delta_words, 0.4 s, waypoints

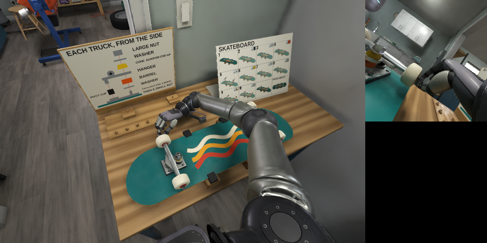R -83 530 351, -46 67 -58, -65 -70 -29, 3, tips 13 27 104, 14 48 106, 6 36 61, -8 34 54. Base. Head -25 52. Camera 637, 0 79 62, 100 0 0

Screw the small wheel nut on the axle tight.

R left 2 near 2 tipaway 14 tipright 33 close 2t501511497i501488495m500500496r500500496
